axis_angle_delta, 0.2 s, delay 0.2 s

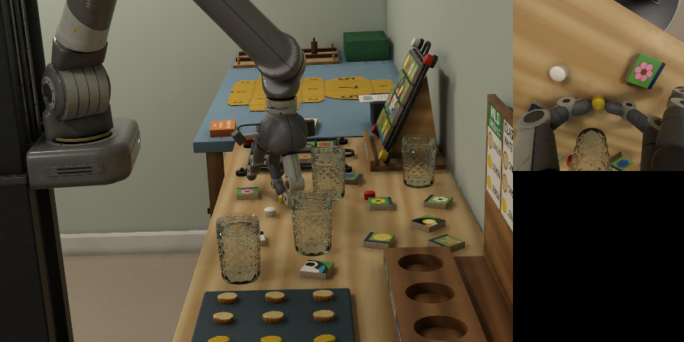R 476 -165 11, -2 4 -100, -27 96 5, 21, tips 0 -24 158, 30 123 159, 0 20 160, -30 122 159. Base. Camera 408 -1765 563, 1 96 -30, 100 -3 -6

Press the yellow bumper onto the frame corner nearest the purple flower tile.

position: 0.0 0.0 0.0; gripper: 0.1; thumb: 0.0 0.4 -0.1; index: 0.0 0.2 -0.2; middle: 0.0 -0.7 -0.1; ring: 0.0 0.2 -0.2
base: 0.0 0.0 0.0
